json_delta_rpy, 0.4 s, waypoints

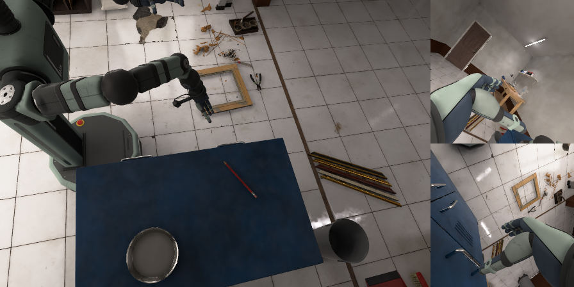R 621 -206 840, 39 -70 -60, 12 68 -72, 81, tips 13 -8 104, 18 86 105, 3 87 105, -10 87 102. L 513 65 1137, 38 -92 11, -91 -40 -12, 81, tips 13 10 103, 18 -89 104, 3 -89 105, -11 -90 102. Camera 460 -681 1727, 17 37 -91, 98 -20 10

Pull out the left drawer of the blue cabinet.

{"right": {"position": {"x": 12.8, "y": -32.5, "z": -21.3}, "grip": 0.63, "thumb": {"thumb_x": 0.1, "thumb_y": 17.0, "thumb_z": 0.7}, "index": {"index_x": 0.0, "index_y": -17.2, "index_z": 0.7}, "middle": {"middle_x": 0.0, "middle_y": -17.6, "middle_z": 0.0}, "ring": {"ring_x": 0.0, "ring_y": -17.2, "ring_z": 0.0}}, "left": {"position": {"x": 0.2, "y": -0.3, "z": -0.1}, "rotation": {"roll": 0.0, "pitch": -0.1, "yaw": 0.0}}}
